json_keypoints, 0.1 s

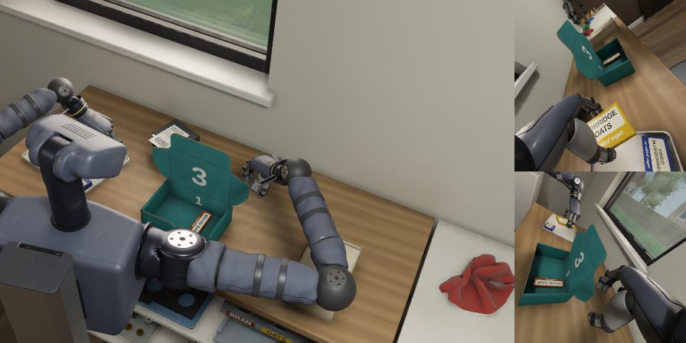R 449 -321 1007, 15 14 -98, 72 67 21, 45, tips 15 17 124, 24 77 125, 6 77 125, -10 40 66, -21 39 59. L 569 180 903, 1 0 -100, -3 100 0, 65, tips 15 -4 125, 24 -84 126, 6 -84 125, -10 -42 56, -22 -42 51. Base. Camera -668 -455 2160, 71 8 -70, 20 -98 8
{"right": {"points": [430.8, -338.3, 1124.3, 425.9, -343.0, 1000.2, 472.4, -299.8, 1013.7], "thumb": [14.5, 16.9, 124.3], "index": [23.5, 76.9, 125.4], "middle": [6.3, 76.8, 125.2], "ring": [-10.0, 40.5, 66.2], "little": [-21.4, 39.3, 59.5]}, "left": {"points": [568.5, 179.7, 1023.1, 568.0, 222.9, 903.3, 570.6, 137.8, 902.9], "thumb": [15.2, -4.1, 124.6], "index": [23.6, -84.4, 125.7], "middle": [6.1, -84.1, 125.2], "ring": [-10.2, -41.9, 56.4], "little": [-22.0, -41.8, 51.0]}, "base": [0.0, 0.0, 0.000]}

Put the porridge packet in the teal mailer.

{"right": {"points": [430.8, -338.3, 1124.5, 425.8, -343.0, 1000.3, 472.6, -299.6, 1013.9], "thumb": [14.7, 16.7, 124.3], "middle": [6.3, 77.2, 125.2], "ring": [-10.3, 40.5, 66.6], "little": [-20.5, 39.3, 59.6]}, "left": {"points": [522.1, 133.9, 1029.3, 524.6, 169.3, 909.3, 519.1, 98.9, 909.2], "thumb": [15.6, -15.0, 124.7], "index": [23.3, -79.6, 125.6], "middle": [6.0, -77.4, 124.2], "ring": [-10.7, -42.3, 56.0], "little": [-21.8, -41.7, 50.5]}, "base": [-0.1, 0.0, 0.000]}
